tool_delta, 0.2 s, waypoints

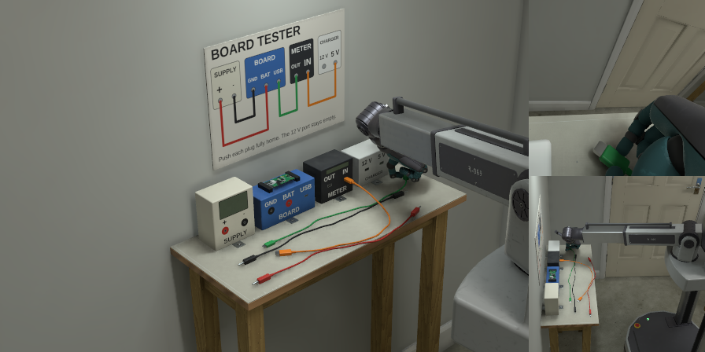R 324 1030 1948, -9 97 23, 100 9 1, 0, tips 18 34 104, 18 61 104, 7 33 76, -8 30 69, -17 31 61. Base. Camera 1041, -2 46 89, 100 4 0

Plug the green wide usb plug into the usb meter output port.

R497495499510504467501t500502499i501495498m500500497r500500496l501500499 B500500500
